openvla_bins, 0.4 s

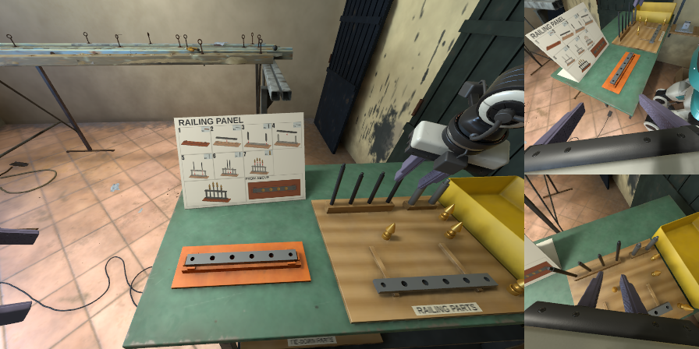R 360 11 488, 14 42 90, 89 35 -30, 40. L -353 140 296, 56 29 78, 61 49 -62, 128. Base. Camera 525, 0 -78 -63

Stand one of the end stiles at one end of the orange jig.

194 117 157 142 103 89 79 128 128 128 128 128 128 255 128 128 128
